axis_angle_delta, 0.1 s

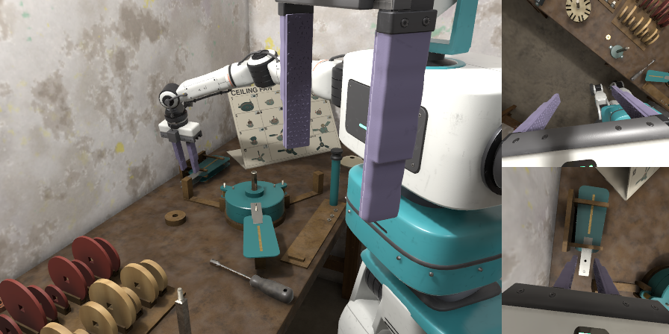R 352 -726 72, -14 -14 -98, -70 72 0, 40. L 362 251 493, 0 0 -100, 0 -100 0, 128. Base. Camera 509 522 626, -26 -87 -41, -95 30 -3

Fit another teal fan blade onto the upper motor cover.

right position: 0.0 0.1 -0.4
left position: 0.0 0.0 0.0
base: 0.0 0.0 0.0
